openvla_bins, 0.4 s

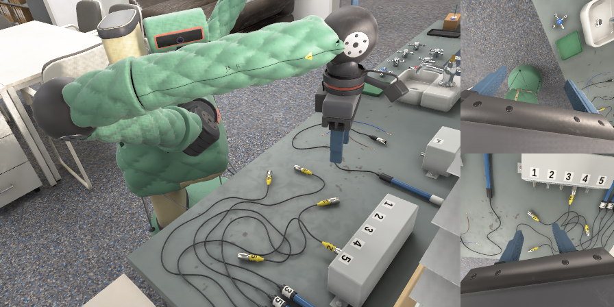R 207 -13 654, 12 81 58, -43 57 -70, 55. L 389 -515 1145, 12 81 58, 9 57 -82, 110. Camera 1367, -13 -81 -58

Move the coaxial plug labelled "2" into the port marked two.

112 195 115 135 169 156 88 128 128 128 128 128 128 255
